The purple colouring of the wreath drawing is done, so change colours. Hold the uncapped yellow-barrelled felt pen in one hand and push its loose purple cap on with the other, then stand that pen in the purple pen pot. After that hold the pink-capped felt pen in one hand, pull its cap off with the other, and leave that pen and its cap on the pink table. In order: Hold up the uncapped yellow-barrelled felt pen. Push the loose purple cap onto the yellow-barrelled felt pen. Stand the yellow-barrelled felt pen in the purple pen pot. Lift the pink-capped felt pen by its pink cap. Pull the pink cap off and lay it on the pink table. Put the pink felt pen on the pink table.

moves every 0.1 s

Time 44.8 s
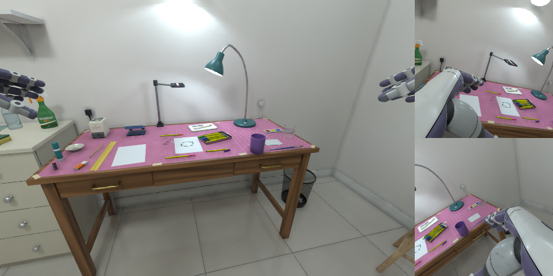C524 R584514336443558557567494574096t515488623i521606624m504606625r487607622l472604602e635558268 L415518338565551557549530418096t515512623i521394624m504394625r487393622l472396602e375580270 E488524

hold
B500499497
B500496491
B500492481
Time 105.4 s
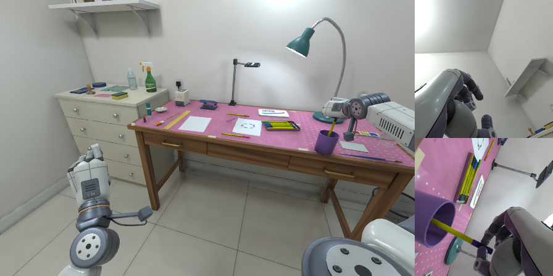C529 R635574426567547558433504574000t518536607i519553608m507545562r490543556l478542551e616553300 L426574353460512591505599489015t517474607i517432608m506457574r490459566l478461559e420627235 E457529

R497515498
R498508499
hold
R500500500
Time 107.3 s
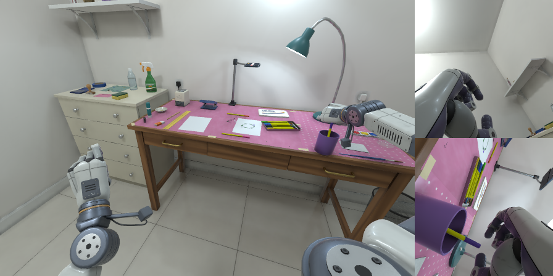C529 R635578425567547558433504574015t517526606i517568608m507543574r490541564l478540558e616553299 L426574353460512591505599489015t517474607i517432608m506457574r490459566l478461559e420627235 E457529

Rr500500502
Rl501500501
Rr500499501
hold
R500493498
R499481495e502502496
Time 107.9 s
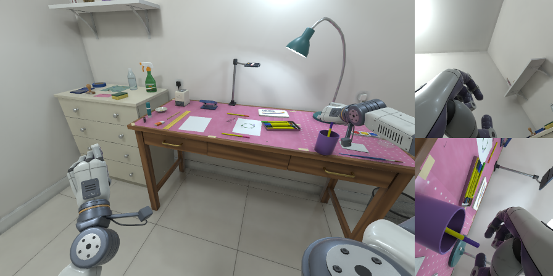C529 R635577425567547558433504574015t517526606i517568608m507543574r490540566l479540559e616553299 L426574353460512591505599489015t517474607i517432608m506457574r490459566l478461559e420627234 E457529

R495467493500500501500e501497495
R489457492500502503500e500493497
R477462495500504506500e498492503
R465475503501508511500e496496510
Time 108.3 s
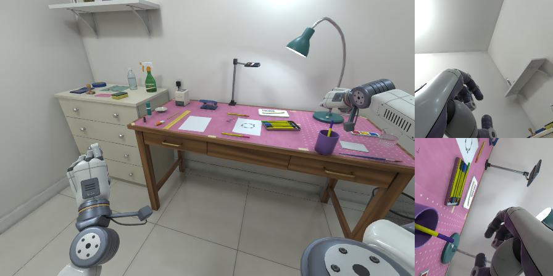C529 R629562422566551555436500577015t517526606i517568608m507543574r490540566l479540559e617551298 L426574353460512591505599489015t517474607i517432608m506457574r490459566l478461559e420627235 E457529

R456493509500511515500e493500518
R453502513500512516500e491503522
R453506513501512516500e489505526
R454507513501512516500e488508526
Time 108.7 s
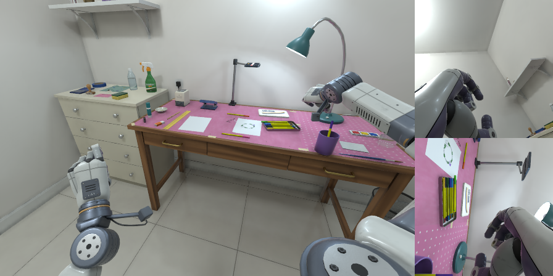C529 R611563427562564546450487586015t517526606i517568608m507543574r490540566l479540559e613552306 L426574353460512591505599489015t517474607i517432608m506457574r490459566l478461559e420627235 E457529

R454508513501512516500
R454509513500512516500
R455509513500512516500
R455509513501512516500
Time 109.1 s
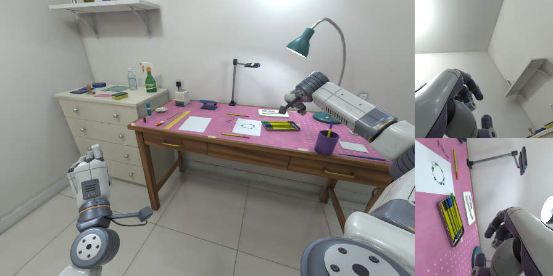C529 R592567431553577536468478592015t517526606i517568608m507543574r490540566l479540559e607555317 L426574353460512591505599489015t517474607i517432608m506457574r490459566l478461559e420627234 E457529

R456510513501512516500
R456512513501512517500
R458513513500512516500
R459515514500512516500
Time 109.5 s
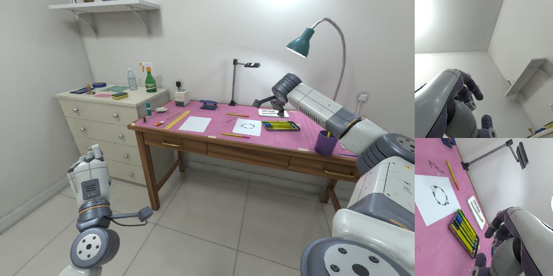C529 R575572436540587529490472596015t517526606i517568608m507543574r490540566l479540559e599559328 L426574353460512591505599489015t517474607i517432608m506457574r490459566l478461559e420627235 E457529

R460519515501512516500
R464524516501512516500
R467530516501511516500
R471535517501511516500
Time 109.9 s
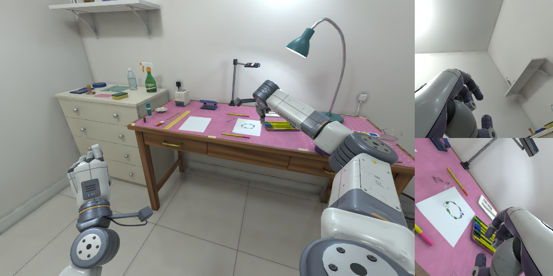C529 R560583442524594525511471595015t517526606i517568608m507543574r490540566l479540559e589563337 L426574353460512591505599489015t517474607i517432608m506457574r490459566l478461559e420627235 E457529

R474537517501511515500
R477535515500510514500
R481528512500508511500
R486521509500506508500
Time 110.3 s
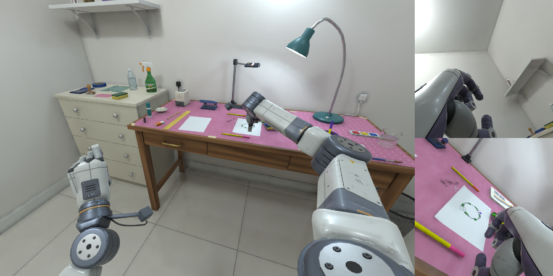C529 R551595448511597523528475593015t517526606i517568608m507543574r490540566l479540559e582567342 L426574353460512591505599489015t517474607i517432608m506457574r490459566l478461559e420627234 E457529

R491513506501504505500
hold
hold
R501499500500500500500
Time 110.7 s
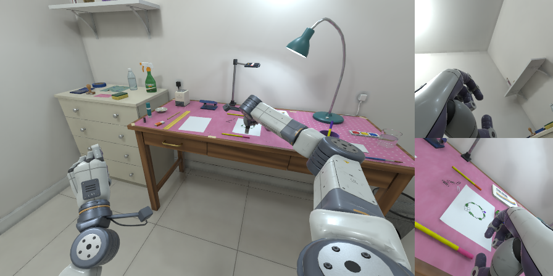C529 R550598449508597524531475592015t517526606i517568608m507543574r490540566l479540559e579568343 L426574353460512591505599489015t517474607i517432608m506457574r490459566l478461559e420627235 E457529

hold
R500501500499500500500
R500505502496500501500
R501509504493499503500
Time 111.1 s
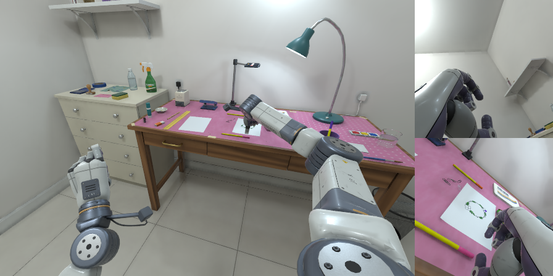C529 R550599449507598520532478592015t517526606i517568608m507543574r490540566l479540559e578569343 L426574353460512591505599489015t517474607i517432608m506457574r490459566l478461559e420627235 E457529

R502515507489499504500
R501519508487498504500
R501523508487498504500
R501525507489499504500
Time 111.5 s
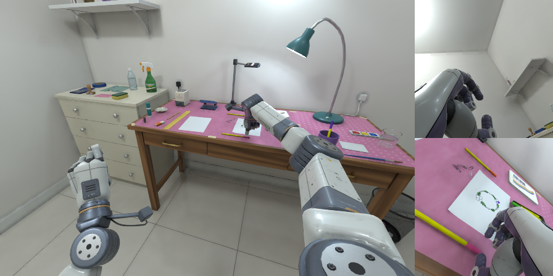C529 R550607452501600504530496595015t517526606i517568608m507543574r490540566l479540559e570570347 L426574353460512591505599489015t517474607i517432608m506457574r490459566l478461559e420627234 E457529

R501522504493500502500e483499507
R500517502497500501500e493500502
R500510500
R500506500
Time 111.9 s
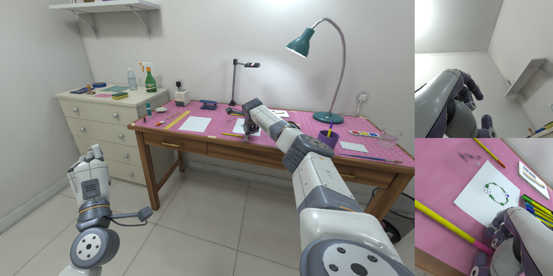C529 R550613452499600500530501595015t517526606i517568608m507543574r490540566l479540559e566570349 L426574353460512591505599489015t517474607i517432608m506457574r490459566l478461559e420627235 E457529

R500503500
hold
hold
Rt500505500i500496500
hold
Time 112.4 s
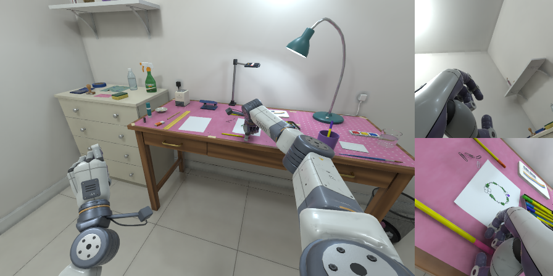C529 R550613452499600500530500595012t517528606i517566607m507543574r490540566l479540559e566570349 L426574353460512591505599489015t517474607i517432608m506457574r490459566l478461559e420627235 E457529

Ri500496501
Ri500496501
Rt500501500i500496501
Rt500502500i500495500
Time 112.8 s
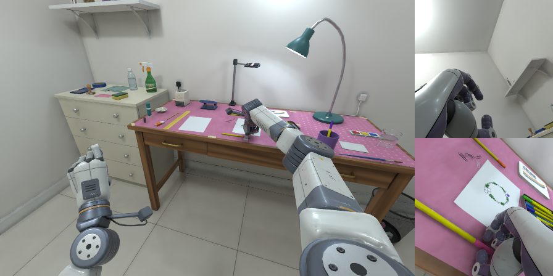C529 R550613452500600500530500595006t517531606i518562608m507543574r490540566l479540559e566570349 L426574353460512591505599489015t517474607i517432608m506457574r490459566l478461559e420627235 E457529

Rt500503500i501495500
Rt500503500i501495500
Rt500503500i500495500
Rt500503500i500495500
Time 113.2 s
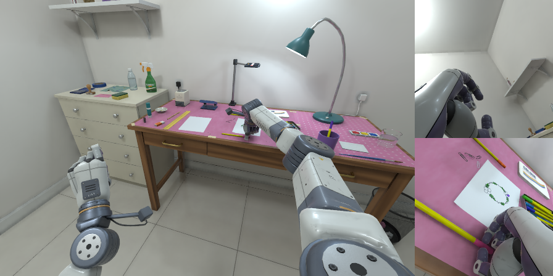C529 R550613452499600500530500595000t517534607i519556608m507543574r490540566l479540559e566570349 L426574353460512591505599489015t517474607i517432608m506457574r490459566l478461559e420627235 E457529

Rt500503500i500495500
Rt501503497i501496497m500500499r500500499
Rt501509494i502491494m500500497r500500497l500500498
Rt502514491i503488491
